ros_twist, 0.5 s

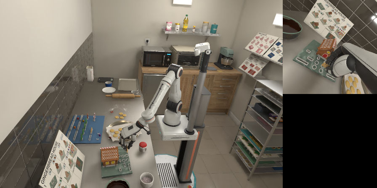R 488 340 104, 5 0 -100, 99 9 5, 1, tips 21 55 177, 34 78 178, 9 78 178, -15 61 80, -31 59 72. Base. Camera 558 1388 1100, -12 -88 -46, -99 11 6

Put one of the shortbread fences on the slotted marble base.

twist: {linear: {x: -0.032, y: 0.193, z: -0.066}, angular: {x: 0.00, y: 0.00, z: 0.03}}
gripper: {position: 0.000}
thumb: {thumb_x: 0.000, thumb_y: 0.000, thumb_z: 0.000}
index: {index_x: 0.000, index_y: 0.000, index_z: 0.000}
middle: {middle_x: 0.000, middle_y: 0.000, middle_z: 0.000}
ring: {ring_x: 0.000, ring_y: 0.000, ring_z: 0.000}
little: {little_x: 0.000, little_y: 0.000, little_z: 0.000}
cmd_vel: {linear: {x: 0.000, y: 0.000}, angular: {z: 0.000}}
